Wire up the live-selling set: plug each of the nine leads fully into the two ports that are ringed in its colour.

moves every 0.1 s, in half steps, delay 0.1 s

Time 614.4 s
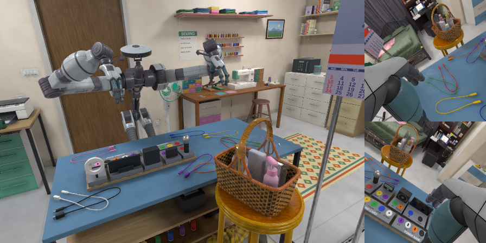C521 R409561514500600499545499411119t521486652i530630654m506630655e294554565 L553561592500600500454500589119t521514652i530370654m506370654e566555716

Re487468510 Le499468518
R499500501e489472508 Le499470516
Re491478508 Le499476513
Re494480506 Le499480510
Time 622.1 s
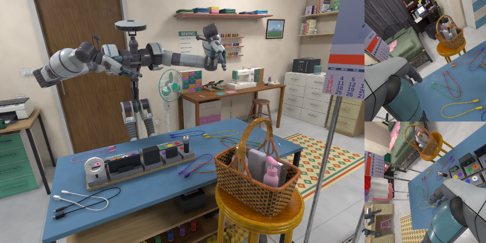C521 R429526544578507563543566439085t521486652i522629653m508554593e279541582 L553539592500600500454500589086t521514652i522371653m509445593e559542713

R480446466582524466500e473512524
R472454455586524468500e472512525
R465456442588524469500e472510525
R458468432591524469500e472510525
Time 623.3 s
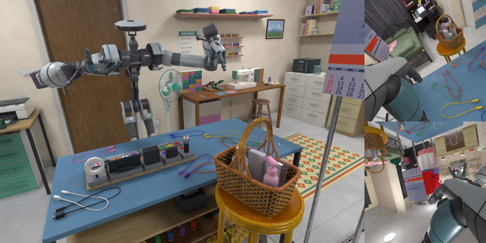C521 R402513501554446435584535541085t521486652i522629653m508554593e262545597 L553539592500600500454500589086t521514652i522371653m509445593e559542713

R434582445593520469500
R435590455592522470500
R439596467592522470500
R441594477589522470500
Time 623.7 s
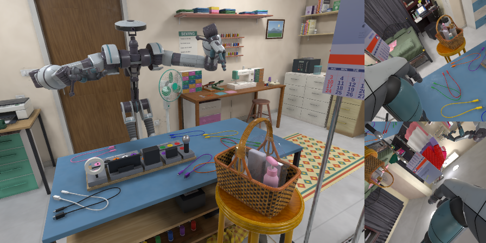C521 R388532487535491407592488536085t521486652i522629653m508554593e258544602 L553539592500600500454500589086t521514652i522371653m509445593e559542713

R445596487588524469500e484494518
R446592491588526469500e487500516
R451588498589528468500e491502511
R452578503589530468500e494504508
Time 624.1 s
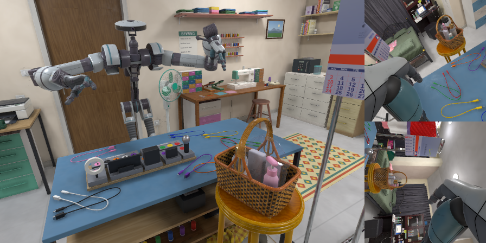C521 R376553484524543413589454502085t521486652i522629653m508554593e254542605 L553539592500600500454500589086t521514652i522371653m509445593e559541713

R458568508586532468500
R463558511582532469500
R470546513578532470500e504512496
R476532516572530473500e507514493
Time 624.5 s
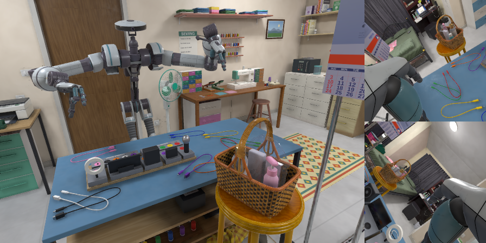C521 R367570487524581447572449453085t521486652i522629653m508554593e253542607 L553539592500600500454500589086t521514652i522371653m509445593e559541713

R480528520568526475500e507518496
R483514520561524476500e507514496
R486512523557524480500e507514496
R490510524552522482500e508516494
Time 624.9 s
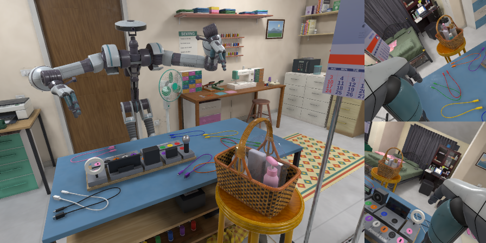C521 R363576492534593485551468421085t521486652i522629653m508554593e254545606 L553538592500600500454500589086t521514652i522371653m509445593e559541713

R493502524548518483500e507514496
R491500523544516485500e507512496
R494500523541512487500e506514497
R496498521537512489500e507512496
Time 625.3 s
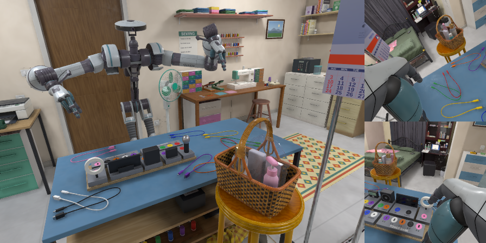C521 R361577498545588511537493407085t521486652i522629653m508554593e256548605 L553539592500600500454500589086t521514652i522371653m509445593e559542713

R497496520533510490500e507508493
R497494517528508492500e506506494
R496494516523506494500e504508496
R497494511517504494500
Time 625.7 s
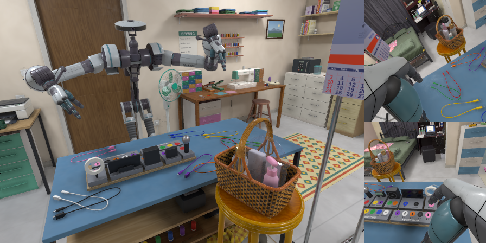C521 R361576503553580528530513405085t521486652i522629653m508554593e257550604 L553539592500600500454500589086t521514652i522371653m509445593e559542713

R497496508513504496500
R497498506508502497500
R499498504506500500500
R501500501503500500500
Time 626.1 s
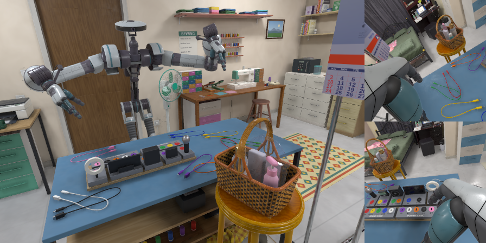C521 R360575505557575534528521406085t521486652i522629653m508554593e257550604 L553539592500600500454500589086t521514652i522371653m509445593e559542712

hold
hold
hold
hold
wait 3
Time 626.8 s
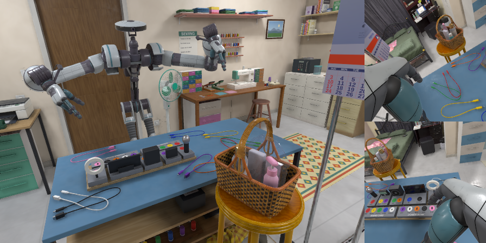C521 R361575505557575535528522407085t521486652i522629653m508554593e257551604 L553539592500600500454500589086t521514652i522371653m509445593e559542712

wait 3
Rt500501500i499491502 L484508496t500499500i499508502
Rt500505501i500488502 L465518490t500496501i500512502
R499502499t500508501i500486501 L439534481t500492501i500514501
Rt500510501i500489500 L419544476499500499500t500490501i500512500
R499504499t500510500i500490500 L400554470t500489500i500510500
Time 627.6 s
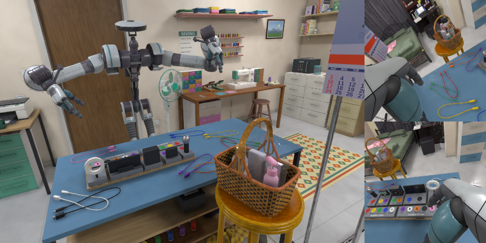C521 R361575505557575535528522407074t522491653i522617655m508554593e257551604 L547542590500600500454500589076t522510653i522383655m509445593e558544710

Rt500510500i500490499 L388558467497500500500t500490500i500510499
Rt500510500i500489493 L384562466497500500500t500489500i500511493e482534450
Rt499511500i501489487 L384562466497500500500t499489500i501511487e477532446
R500502500t500510497i503490484 L384560466497500500500t500490497i502510484e473534439
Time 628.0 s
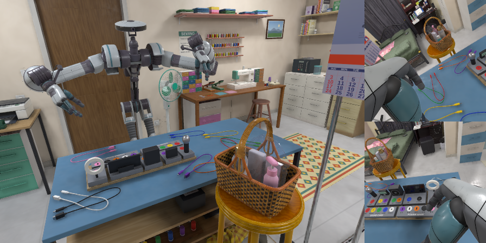C521 R360575505557575535528522407054t522504653i522603652m508554593e257551604 L525554584501600498454502589055t522496653i522397652m509445593e555551702

Rt501511491i503491488 L384564466499500499500t501490491i503509488e470540433
Rt502511484i502491494 L384564466499500499500t503489483i502509493
R500500500t502510483i501491498 L384560466t502490483i501509498
Rt501509488 L386560467497500500500t501491489i501509500
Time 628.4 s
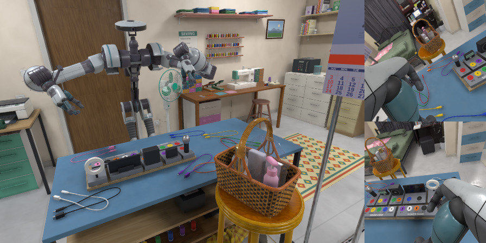C521 R361576505557575535528522407033t523518645i525590636m508554593e257551604 L502567577502600497454504589034t523482645i525410636m509445593e549558689

R499502501t501509495i501494500 L386562467497500500500t500491495i501505500
Rt500509499i501495500 L386562467t500491499i501505500e448540428
R500502500t500507500 L384560466497500497500e442536428
Rt500503500 L384562466t500497500i500502500e438538429
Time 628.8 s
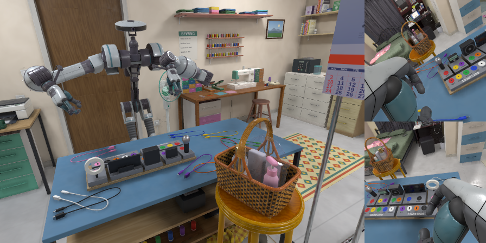C521 R360576505557575535528522407017t524530633i526581636m508554593e257551604 L479579570502600495454505588018t524470633i526419635m509445593e539567674

Rt500501500 L384562466497500500500t500499500e431540431
R500502500t500502500 L386564467497500500500t500498500e428540433
R500502500t500504500 L386560467496500499500t500496500e424538435
Rt500501499i500498499 L386560467t500500499i500501499e420536439
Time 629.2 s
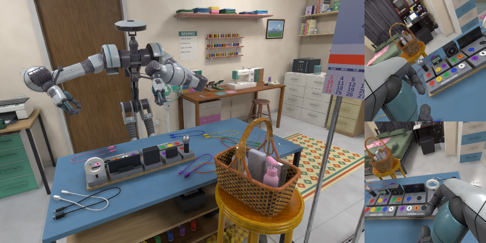C521 R361576505557575535528522407012t524534634i526579635m508554593e257551604 L456592562503600494453507588013t524466634i526421635m509445593e526575659

Rt500502499i500496499m500500498 L386562467497500500500t500498499i500503499m500501498e415536443
Rt500501500i499500500m500501500 L384560466497500500500t500498500i500500501m500501500e412532446
R500502500t500502500i500499500m500500499 L386562467496500499500t500498500i500501500m500500499e410532449
R500502500i500502500m500500501 L386560467t500496499i500503499m500500497e407528452
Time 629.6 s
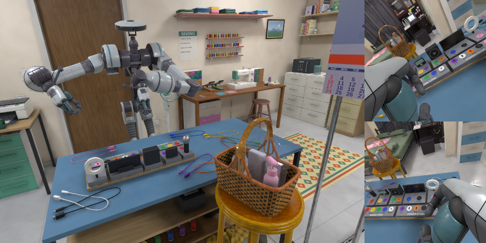C521 R360577505557575535528522407009t524536633i526577635m508554592e257551604 L433604555504600493453508588009t524464633i526422635m509446592e509582647

Ri500501500 L384562469497500500500t500499500i500499500m500500501e405528456
R500502500 L384560466497500500500e401524460
L386562467496500499500t500501501e400522464
L386562467e404508463
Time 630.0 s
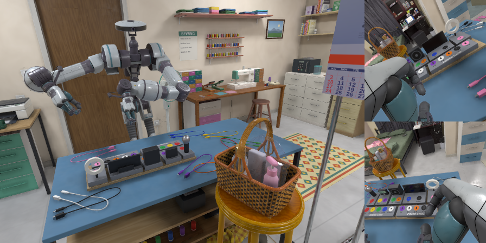C521 R361577505557575535528522407008t524538633i526579635m508554593e257551604 L409617548505600491453510588007t524462633i526422635m509446593e489588637

R499502499 L390568469e419474450
L412570474497500500500e441462455
L441566480e455482474
R501502501 L472558491e472508497
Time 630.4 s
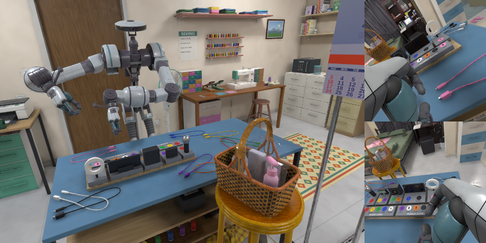C521 R360577505557575535528522407008t524538633i526579635m508554593e257551604 L386632541507599490453512587008t524462633i526421635m509446593e469584627

L492540497
L503520500
hold
hold
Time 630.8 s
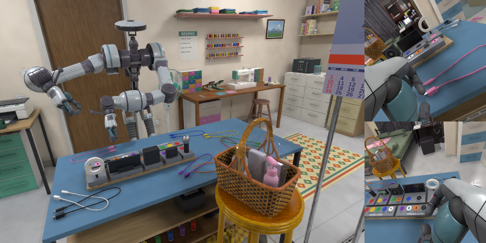C521 R360577505557575535528522407008t524538633i526579635m508554593e257551605 L384639541506599489453512587008t524462633i526421635m509446593e467586628

hold
L503502494
L504504487497498500500
L506508477496498499500
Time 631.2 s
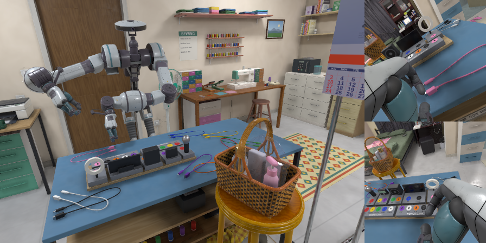C521 R360578505557575535528522407008t524538633i526579635m508554593e257551605 L384639540506599489453512587008t524462633i526421635m509446593e468586628

L506510472494496497500
L507512470493496496500
L506510472493498496500
L504508479494498497500
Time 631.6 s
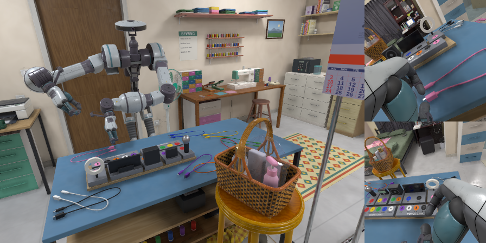C521 R360578505557575535528522407008t524538633i526579635m508554593e257551605 L386641535508599486451516586008t524462633i526421635m509446593e465586628

L504504484e494494494
Le499494496
hold
hold
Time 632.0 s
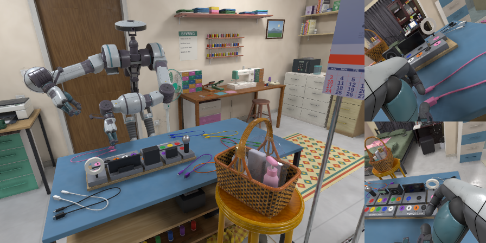C521 R360578505557575535528522407008t524538633i526579635m508554593e257551605 L386642531509598484451519585008t524462633i526421635m509446593e464585627

hold
L500504500
L499508501
L500512503499500499500
L499512501
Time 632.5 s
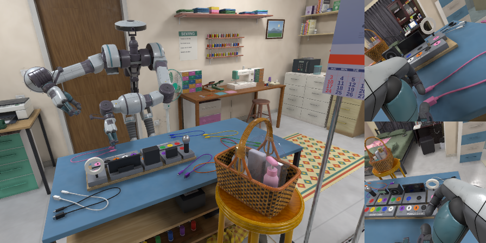C521 R360578505557575535528522407008t524538633i526579635m508554593e257551605 L386643532509598484451519585008t524462633i526421635m509446593e464586627

L500510500
L500510500
L501512499
L500512500
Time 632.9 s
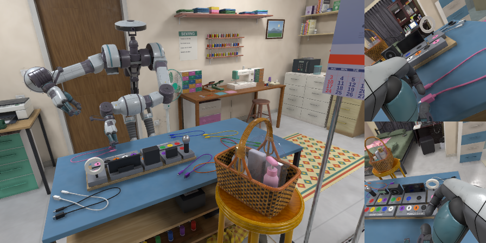C521 R360578505557575535528522407008t524538633i526579635m508554593e257551605 L386645532510598483451520585008t524462633i526421635m509446593e463587628

L500510500
L500512500
L500500500
hold
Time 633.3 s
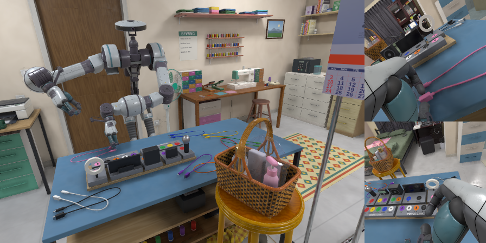C521 R360577505557575534528522407008t524538633i526579635m508554593e257551605 L386647532510598483451520585008t524462633i526421635m509446593e463588628

Lt500502501
Lt500501500
hold
hold
Lt500499500i500501500
